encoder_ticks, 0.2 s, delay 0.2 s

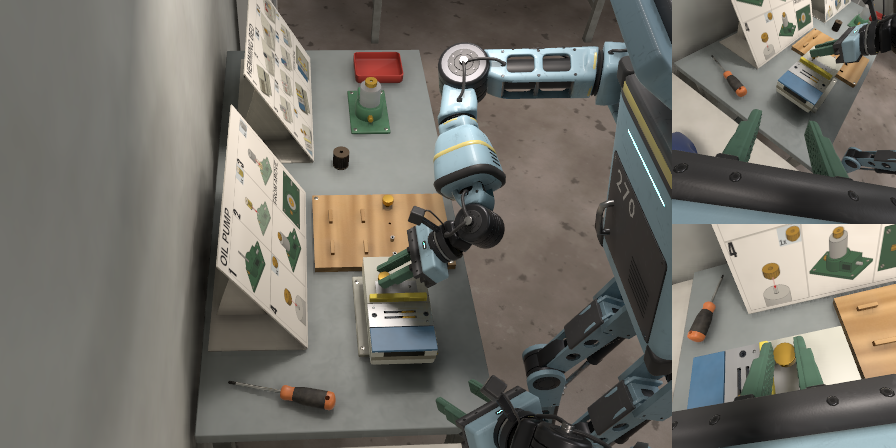R joints 96 17 -111 109 27 -81 -72, 503 -35 109, 75 0 -66, 0 -100 0, 23. L joints 104 84 -103 118 -54 35 -52, 428 280 219, 37 -73 -58, -89 -46 0, 50. Torso joints 497. Base. Camera 667 791 1193, -5 -66 -75, -100 5 3
3144,2242,780,3288,2354,1124,1234,23,3228,3002,875,3395,1429,2449,1454,50,497,0,0,2048

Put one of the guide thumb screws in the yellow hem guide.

3136,2240,775,3279,2346,1130,1236,0,3228,3002,875,3395,1429,2449,1454,50,497,0,0,2048
